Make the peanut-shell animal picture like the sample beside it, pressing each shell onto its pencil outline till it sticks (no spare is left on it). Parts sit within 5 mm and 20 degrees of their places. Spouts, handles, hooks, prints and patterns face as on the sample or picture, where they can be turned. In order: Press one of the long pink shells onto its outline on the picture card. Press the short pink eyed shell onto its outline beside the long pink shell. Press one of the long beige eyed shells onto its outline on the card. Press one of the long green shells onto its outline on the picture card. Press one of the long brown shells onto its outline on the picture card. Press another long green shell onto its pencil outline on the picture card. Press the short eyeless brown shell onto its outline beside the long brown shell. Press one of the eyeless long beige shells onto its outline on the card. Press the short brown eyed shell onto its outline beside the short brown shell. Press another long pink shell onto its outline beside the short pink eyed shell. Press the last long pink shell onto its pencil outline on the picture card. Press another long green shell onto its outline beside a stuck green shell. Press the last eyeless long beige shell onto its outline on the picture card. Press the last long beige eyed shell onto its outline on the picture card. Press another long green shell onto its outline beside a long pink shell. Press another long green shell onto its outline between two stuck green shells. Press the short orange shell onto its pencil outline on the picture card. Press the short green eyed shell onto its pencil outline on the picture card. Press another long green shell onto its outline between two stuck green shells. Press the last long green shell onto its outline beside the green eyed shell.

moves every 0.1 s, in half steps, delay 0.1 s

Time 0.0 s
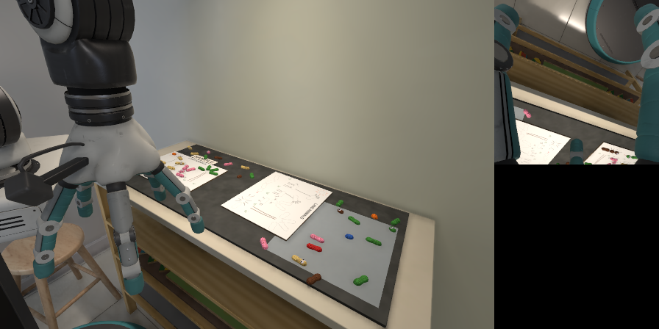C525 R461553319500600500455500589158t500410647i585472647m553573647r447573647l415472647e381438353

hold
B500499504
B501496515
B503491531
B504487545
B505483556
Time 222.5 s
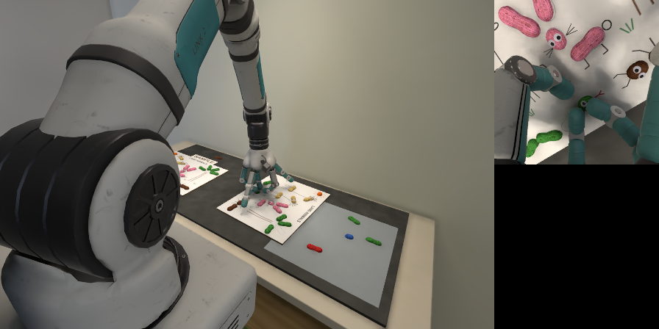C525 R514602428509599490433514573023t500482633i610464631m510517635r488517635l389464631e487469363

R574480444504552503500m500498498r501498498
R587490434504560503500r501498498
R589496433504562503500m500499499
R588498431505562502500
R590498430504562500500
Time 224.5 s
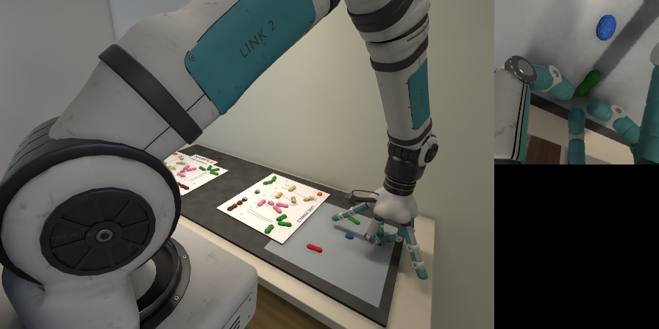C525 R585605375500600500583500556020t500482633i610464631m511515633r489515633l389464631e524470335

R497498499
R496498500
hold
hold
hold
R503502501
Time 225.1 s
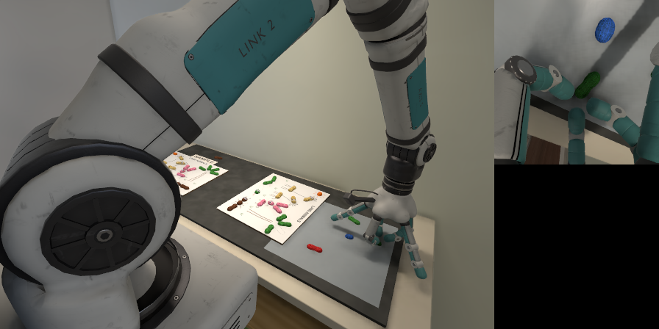C525 R584605375500600500583500556020t500482633i610464631m511515633r489515633l389464631e524470336

R505506502500502500500
R508508502
R507508501
R504510500
R502512499
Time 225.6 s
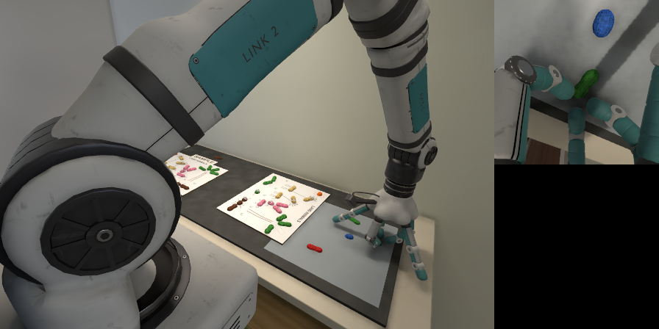C525 R586607376500600500583500555020t500482633i610464631m511515633r489515633l389464631e525472336

R500510500
R500506500
R499502498
hold
hold
hold
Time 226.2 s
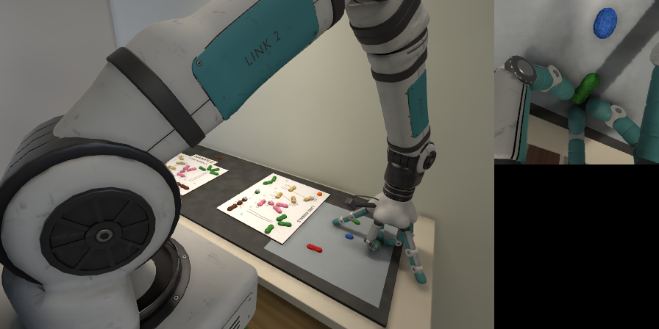C525 R586609376500600500583500555020t500482633i610464631m511515633r489515633l389464631e526473337

Rt500503500i502499498m498497500r502497500
Rt500505500m497496500r503496500
hold
Rt500502499m499499499r501499499l499500499
Rt500501499i499500500m499498499r501499499l501501501
Rt500502498i498501501m498498498r501499499l502501502
Rt500502499i498501502l502501502
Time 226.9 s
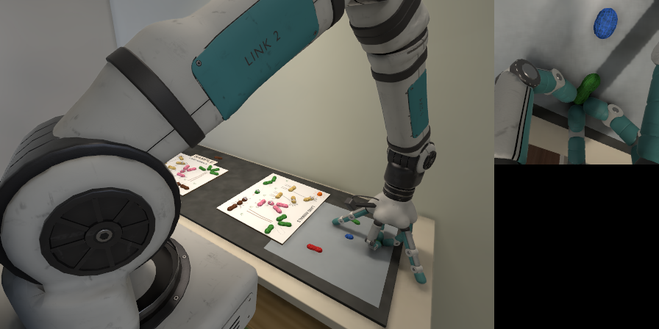C525 R586609376500600500583500555013t500486632i609464632m509512633r492511632l390465632e526473337

hold
hold
R500490500
R497480499500502500500
R482466501498506501500
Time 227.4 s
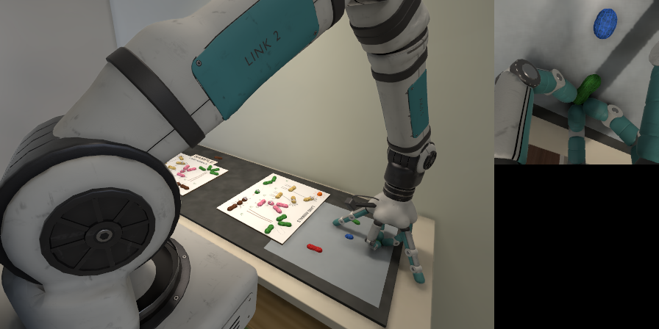C525 R586608376500600500584500555012t500486633i608465633m508513633r493510632l391465633e525472336

R462456501498510501500
R426460506498516501500
R395474507497526504500i499500501m500497499l501500501
R376486511497530506500
R373494510498530505500
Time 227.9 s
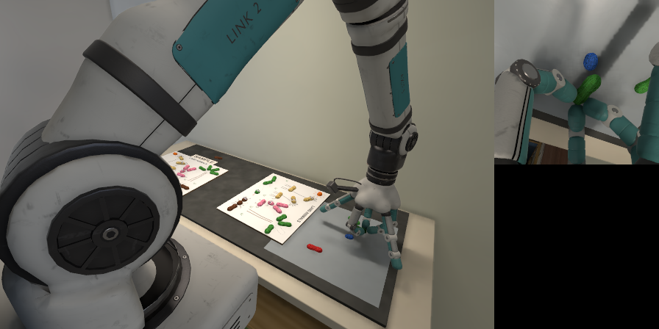C525 R568599378498600498591502541012t500486633i608465634m508513633r493510632l392465633e513461336

R372500511498532505500
R373502510499532507500
R375506509499530507500
R384512509499528507500
R414518506501522506500
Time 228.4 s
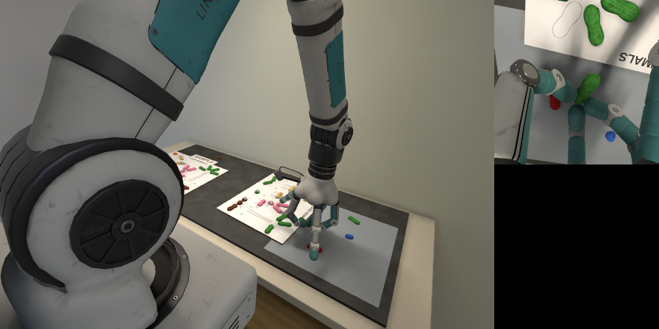C525 R533600381493600498599507513012t500486633i608465634m509512633r493510632l392465634e499454338

R449520503500514504500
R477512499
hold
hold
hold
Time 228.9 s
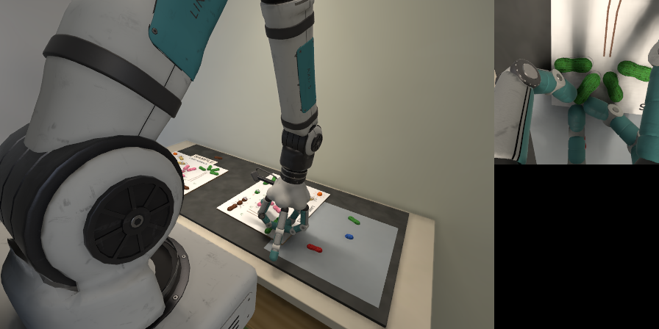C525 R523604382491600499599509504012t500486633i608465634m509512633r493510632l392465634e498454340

hold
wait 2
R504500498
Rm498497498
hold
hold
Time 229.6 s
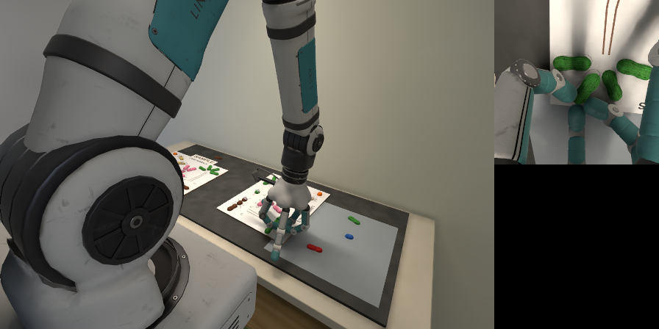C525 R524604382490600499599510504012t500486633i608465634m509512633r493510632l392465634e498455340

R501506497502502499500
R503512496502506499500
R503512496
R501508497
R501504497
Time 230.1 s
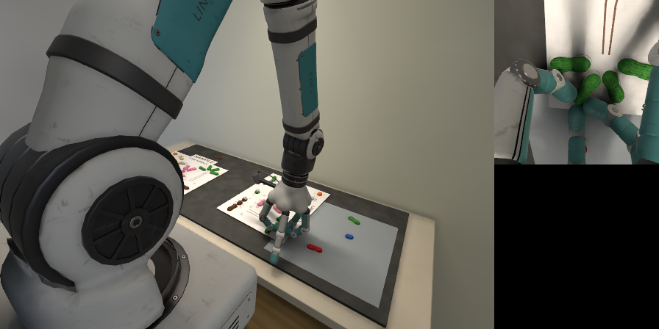C525 R524606382491600500600509502012t500486633i608465634m508512633r493510632l392465634e499456341

R499502498
hold
hold
hold
Rt500501500m499498499
Rt500499500m500499500
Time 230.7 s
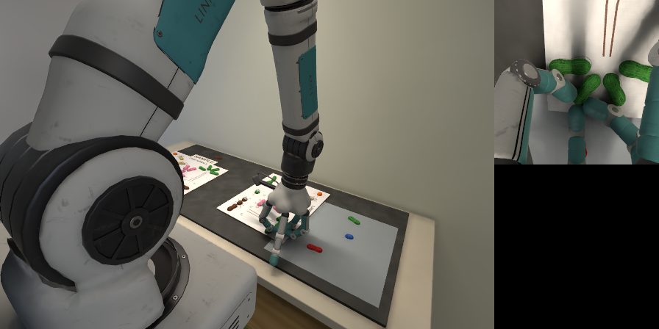C525 R524607382491600500600509502012t500486633i608465634m508512633r493510632l392465634e499456341

Rm500501500r500501500
R501498497m501501500r499501500
Rt500497500i501500499m502502500r498503500l499500499
Rt500496500i503499497m502502500r497503501l497499497
Rt500497500i504499496l496499496
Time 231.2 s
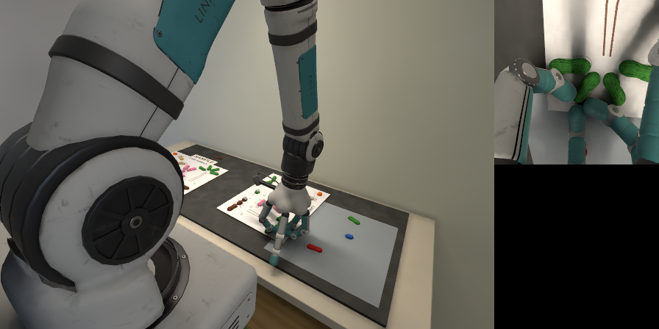C525 R524607382491600500600509502015t500484633i607465634m509513633r492512631l393465634e499456341

Ri504499497r498502501l496499497
Ri506498494l494498494
R501496497i504499496l496499496
R501492497i503499497l497499497
R499488498
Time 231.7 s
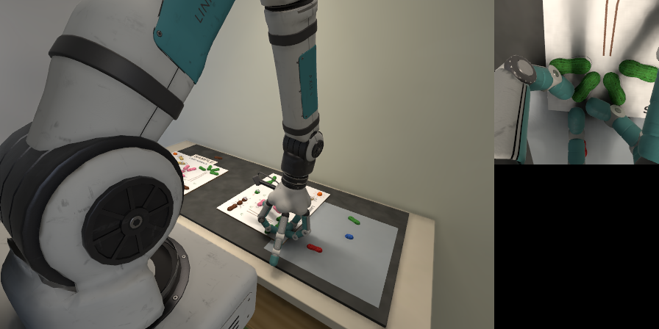C525 R524606382491600500600509502020t500482633i611464630m510515633r489514633l388464630e499456341

R495486503499500503500
R484486509499500507500
R480490513500500509500
R479496512
R484500509
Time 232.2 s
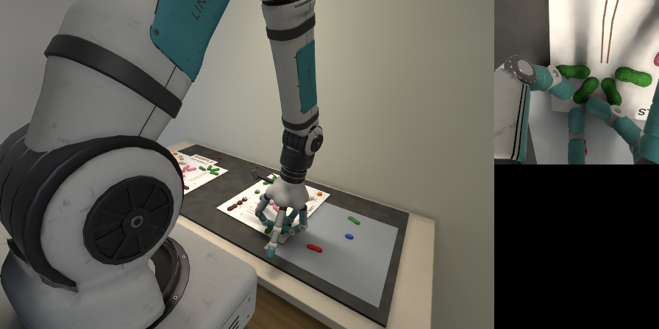C525 R521604384486599500599514502020t500482633i613463629m510515633r489514633l387464629e497455341

hold
hold
hold
R499502498
R499506498
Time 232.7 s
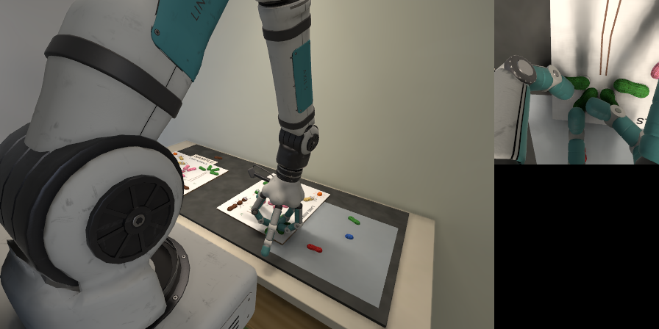C525 R519604385486599500599514502020t500482633i613463629m510515633r489514633l387464629e497455342

R499508498
R501508497
R501508497
R499508498
R499508498r500502502
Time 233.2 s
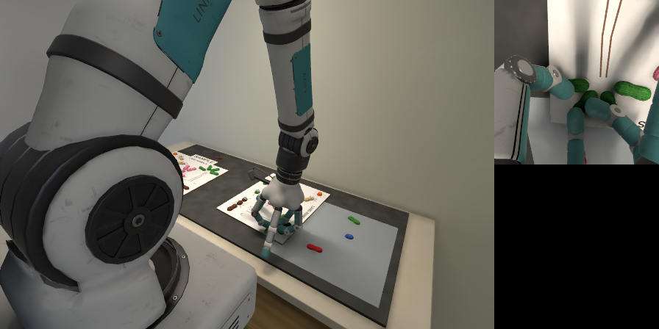C525 R520606385487599500599513502018t500482633i613463629m510513631r489513630l387464629e498456343

Rm501503502r500503503
hold
Rr500504504
Rm501504503r499504505
R498504496r499505505
R498496496m502505504
R501486497r498505505
R514476501500498500500
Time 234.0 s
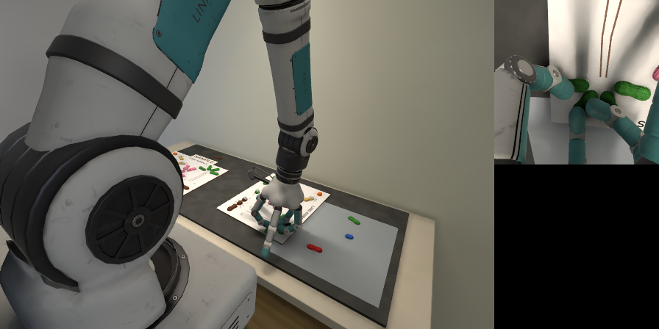C525 R519605385487599499599513502022t500482633i613463629m511516634r490516634l387464629e497456342

R534470504502494499500m500499500r499501501
R569474510501490497500m499498498r500498498
R600482516502486495500
R616492521502484495500
R619496522502484495500
